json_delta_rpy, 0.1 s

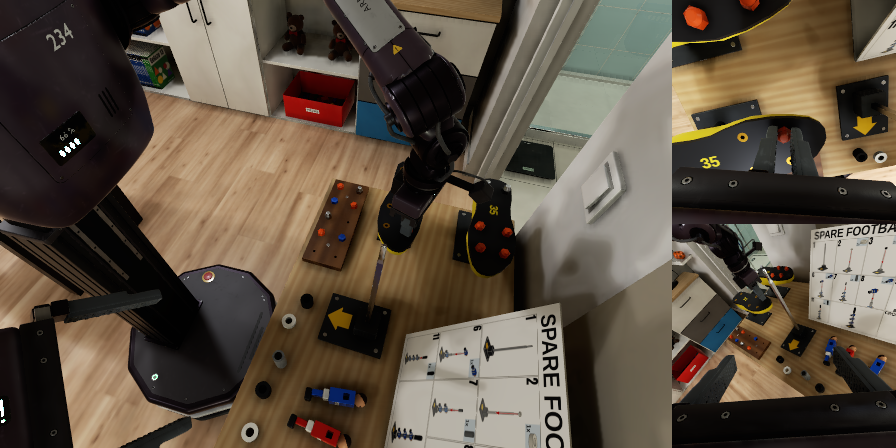R 370 -241 334, 53 64 -56, 56 -76 -33, 110. L 591 114 153, 0 0 -100, -36 -93 0, 14. Base. Camera 551 -282 669, -15 57 -81, 97 25 0

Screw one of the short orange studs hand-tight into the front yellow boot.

{"left": {"position": {"x": 0.5, "y": -0.4, "z": 0.3}, "rotation": {"roll": 0.0, "pitch": 0.0, "yaw": -12.2}, "grip": 0.08}}
